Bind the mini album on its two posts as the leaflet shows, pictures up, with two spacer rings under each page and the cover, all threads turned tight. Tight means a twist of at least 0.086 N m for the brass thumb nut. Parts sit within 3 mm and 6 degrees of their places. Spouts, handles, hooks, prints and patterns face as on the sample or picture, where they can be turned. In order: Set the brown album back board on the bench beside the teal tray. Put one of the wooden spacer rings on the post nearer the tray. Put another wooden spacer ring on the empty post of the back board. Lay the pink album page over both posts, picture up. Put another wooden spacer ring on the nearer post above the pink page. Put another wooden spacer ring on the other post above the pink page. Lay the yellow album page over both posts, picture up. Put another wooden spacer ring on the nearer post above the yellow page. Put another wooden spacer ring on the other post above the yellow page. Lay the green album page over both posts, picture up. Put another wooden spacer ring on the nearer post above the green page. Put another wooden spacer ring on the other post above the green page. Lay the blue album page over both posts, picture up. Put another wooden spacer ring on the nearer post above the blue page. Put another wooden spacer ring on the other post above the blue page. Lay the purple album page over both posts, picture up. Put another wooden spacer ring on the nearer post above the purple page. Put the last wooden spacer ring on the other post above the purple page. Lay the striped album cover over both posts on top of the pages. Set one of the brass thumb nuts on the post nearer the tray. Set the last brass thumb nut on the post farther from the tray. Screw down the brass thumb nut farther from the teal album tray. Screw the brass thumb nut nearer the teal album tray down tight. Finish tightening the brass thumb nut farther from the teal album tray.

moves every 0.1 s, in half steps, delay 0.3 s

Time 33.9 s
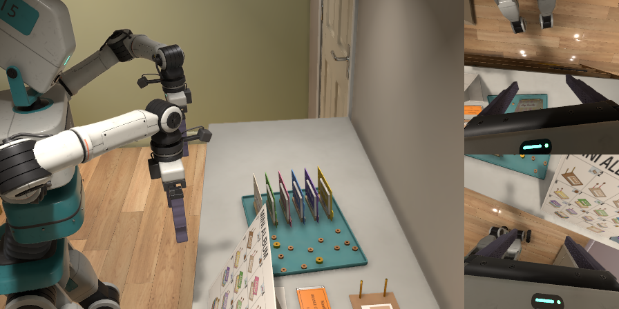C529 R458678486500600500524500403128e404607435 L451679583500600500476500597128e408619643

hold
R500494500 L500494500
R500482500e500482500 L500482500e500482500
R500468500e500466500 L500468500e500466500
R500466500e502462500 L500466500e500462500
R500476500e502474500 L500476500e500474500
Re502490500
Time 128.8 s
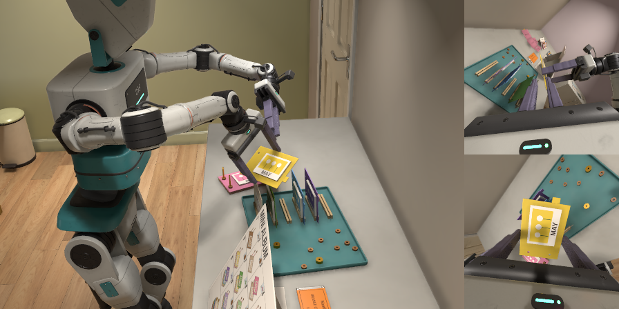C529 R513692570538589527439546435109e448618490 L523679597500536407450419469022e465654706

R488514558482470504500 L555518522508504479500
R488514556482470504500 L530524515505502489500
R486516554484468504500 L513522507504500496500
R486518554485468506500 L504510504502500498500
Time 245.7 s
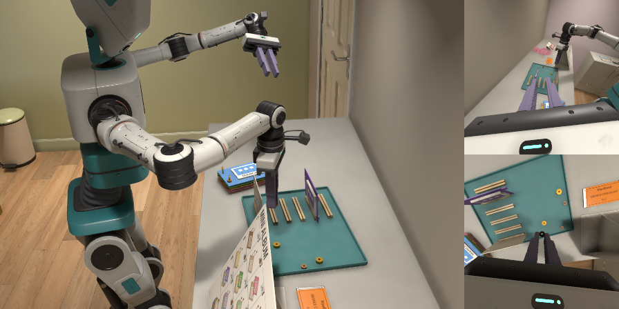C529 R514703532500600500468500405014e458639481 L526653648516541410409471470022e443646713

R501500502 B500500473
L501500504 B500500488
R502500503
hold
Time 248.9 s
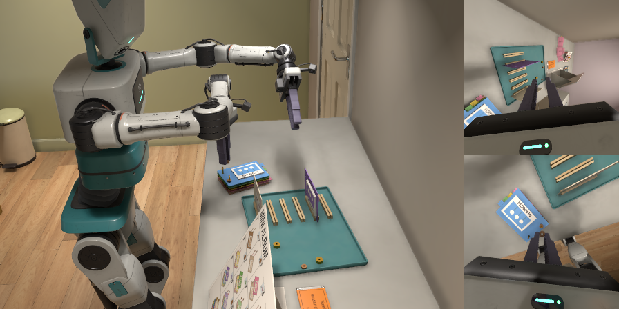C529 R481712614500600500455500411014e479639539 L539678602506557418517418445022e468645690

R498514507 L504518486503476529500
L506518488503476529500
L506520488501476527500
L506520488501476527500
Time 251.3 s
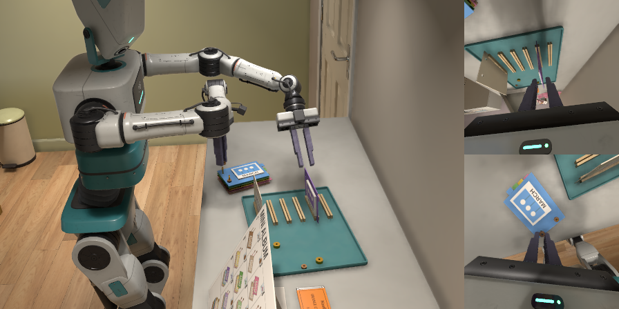C529 R478720624500600500455500411014e479643549 L546705588512570430599495512022e473646671

R497502503
R494506505
R497508505
R498508504
R498510501
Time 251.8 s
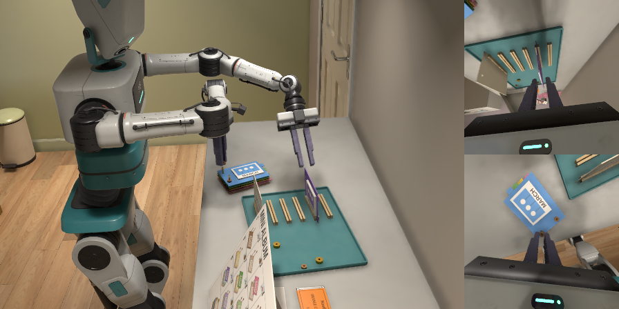C529 R478720624500600500455500411014e479643549 L546705588512570430599495512022e473646671

R497512500
R500512500
R500510500
R500510500
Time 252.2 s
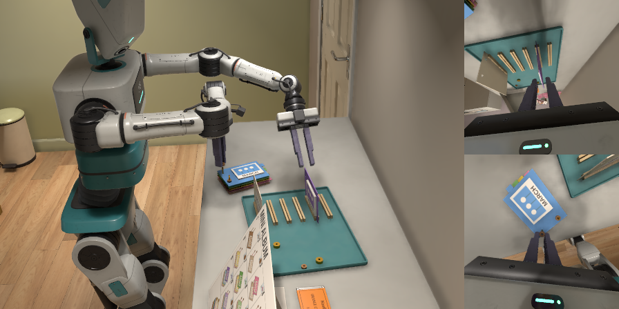C529 R477722625500600500455500411014e479644550 L546705588512571430599495512022e473646671

R498512501
R498514501
hold
R500500500
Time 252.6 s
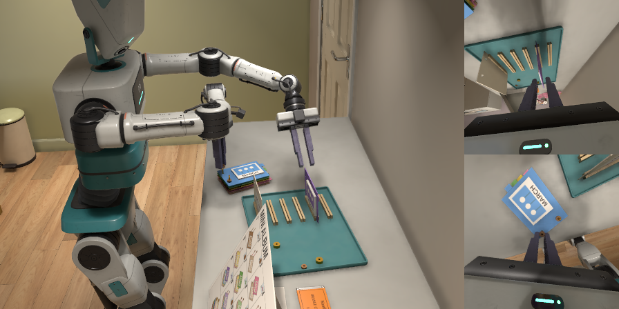C529 R477723625501600500455501411014e479645550 L546705588512571430599495512022e473646671

hold
hold
hold
hold
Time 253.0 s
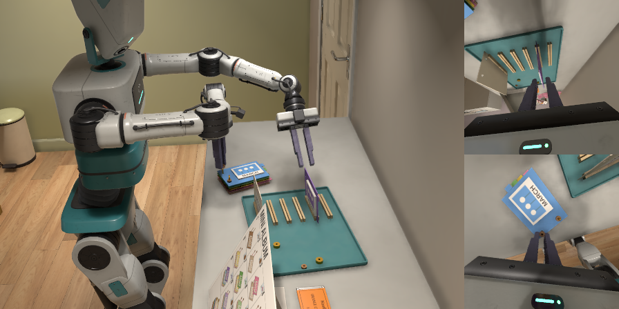C529 R477723625501600500455500411014e479645551 L546705588512571430599495512022e473646671

hold
R498502501
hold
R497502500
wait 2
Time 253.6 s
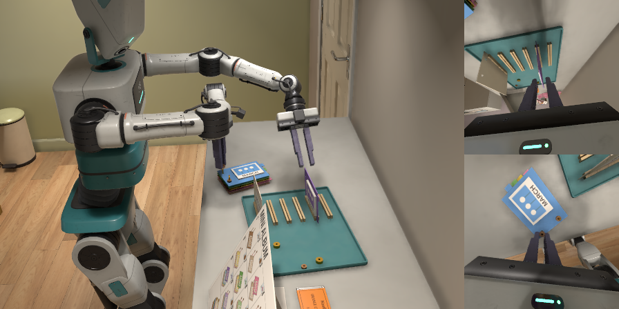C529 R477723625500600500455500411014e479645551 L546705588512571430599495512022e473646671

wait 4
R501500502
hold
hold
R498500501
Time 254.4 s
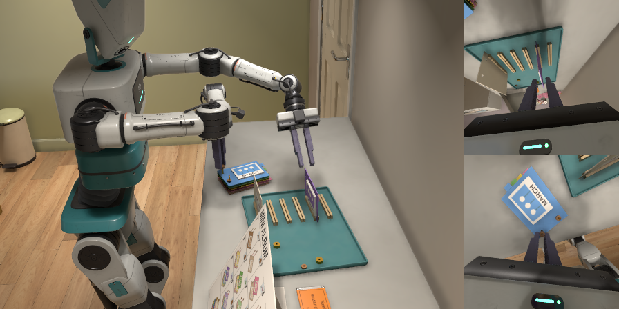C529 R477724625500600500455500411014e479645550 L546705588512570430599495512022e473646671

hold
R499500498
hold
R500502497
R502502499
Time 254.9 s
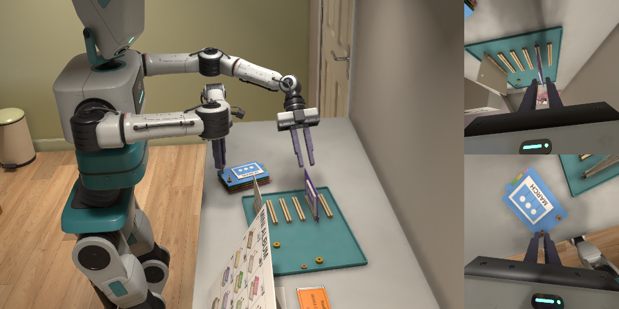C529 R477724625500600500455500411014e478645551 L546705588512570430599495512022e473646671

hold
R501504502
R501508502
R500506500
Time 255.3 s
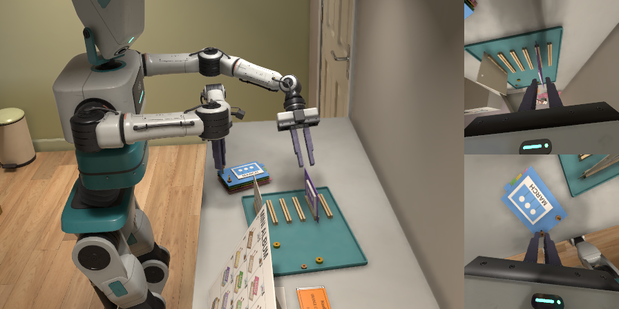C529 R477724625500600500455500411014e479645550 L546705588512570430599495512022e473646671

R500504500
hold
R500500500
hold
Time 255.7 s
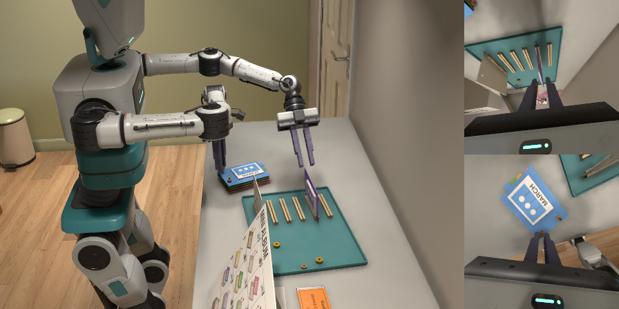C529 R477725625500600500455500411014e478646551 L546705588512570430599495512022e473646671

hold
L503504500500500503500
L506512501499500506500
R500506500 L504526499498500507500
R500512500 L503538497499500506500
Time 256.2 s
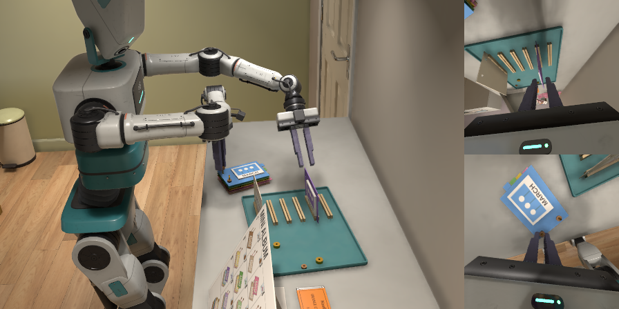C529 R477725625500600500455500411014e478646551 L546705588512571430599495512022e473646671

R500516500 L502540499
R500518500 L500534500
R500516500 L501528502
R498512501 L500522500
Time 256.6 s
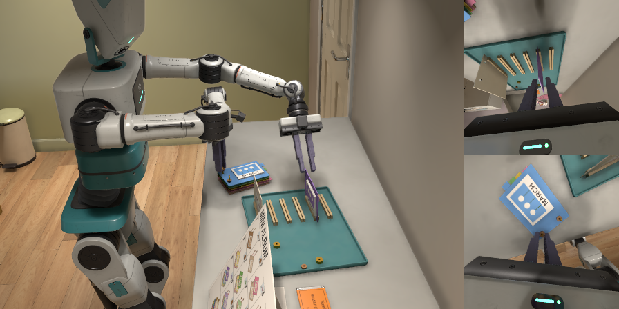C529 R477727625500600500455500411014e478647551 L547711588508571430599500512022e473650665

hold
hold
L501500502
R502500499500500500510 L501500502500500500478
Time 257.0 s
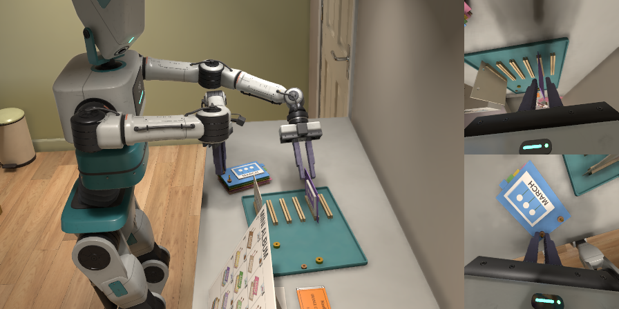C529 R477730625500600500455500411014e478648551 L547717588508571430599500512022e473654663

hold
hold
R500500500
hold
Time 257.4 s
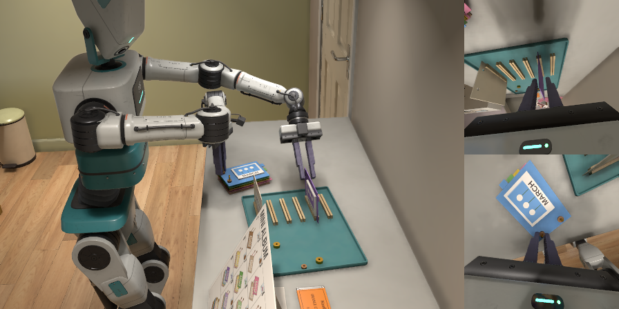C529 R477730625500600500455500411015e478649551 L547717588508571430599500512022e473654663

hold
L500498500
L500484500
L500466500
L500440500
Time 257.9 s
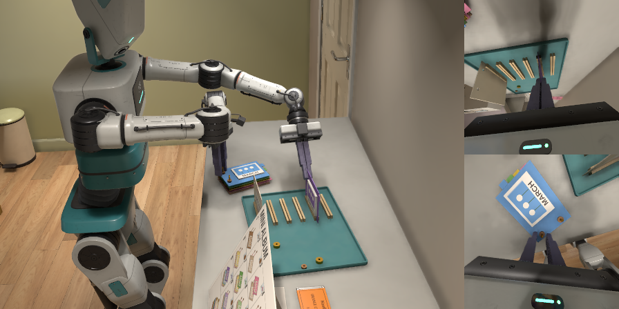C529 R477730625500600500455500411024e478649551 L547717588508571430599500512001e473654663

L499418498
L500402500
L500400500
L500416500495494504500
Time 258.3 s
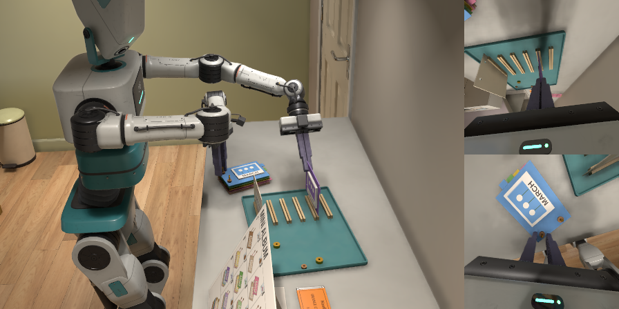C529 R477730625500600500455500411024e478649551 L547707588509571430599500512001e473650665

L502438499493488508500
L506466498489482512500
R500498500 L506490495483476517500
R500484500 L506502498481472518500
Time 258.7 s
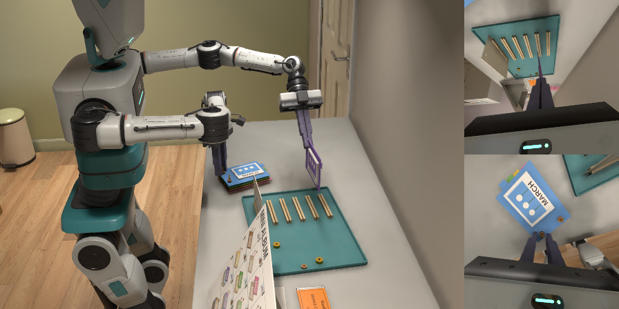C529 R477730625500600500455500411024e478649551 L547687588510570429599502515001e473639668

R500468500500500500540 L506504498481474518500
R500456497500500500540 L505506496479474519500
R504450489500500500540 L505506496479474519500
R511450468503500497540 L505508496479476519500
